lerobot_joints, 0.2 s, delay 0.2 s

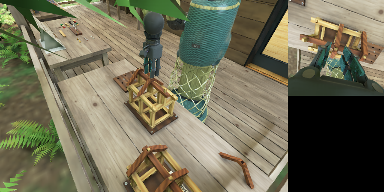R joints 145 12 29 95 -30 -60 59, 760 -81 301, 1 1 -100, -41 -91 -1, 38. Torso joints 592. Base. Camera 1336 211 743, -62 -37 -69, -50 86 0
{"j1.pos": 144.8, "j2.pos": 12.3, "j3.pos": 29.5, "j4.pos": 95.4, "j5.pos": -30.2, "j6.pos": -59.9, "j7.pos": 59.4, "grip.pos": 34, "t1.pos": 592.1, "forward.pos": 0.0, "left.pos": 0.0, "turn_left.pos": 0.0}

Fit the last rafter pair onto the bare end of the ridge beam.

{"j1.pos": 145.0, "j2.pos": 12.7, "j3.pos": 30.0, "j4.pos": 94.9, "j5.pos": -30.3, "j6.pos": -61.1, "j7.pos": 59.5, "grip.pos": 34, "t1.pos": 592.3, "forward.pos": 0.0, "left.pos": 0.0, "turn_left.pos": 0.0}
